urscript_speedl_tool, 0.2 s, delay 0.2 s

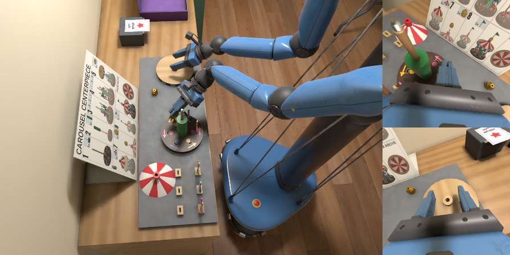R -45 1009 860, -81 58 11, 14 0 99, 56. L -42 977 583, -65 62 -44, -56 0 83, 3. Base. Camera 1090, 2 88 47, 100 -3 0

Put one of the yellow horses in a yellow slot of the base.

speedl(in_tool([0.000, 0.000, 0.000, 0.00, 0.00, 0.00]), a=5) # right
rq_move(104) # right
speedl(in_tool([-0.003, 0.001, 0.003, 0.00, 0.00, 0.00]), a=5) # left
rq_move(255) # left
set_base([0.000, 0.000, 0.00])
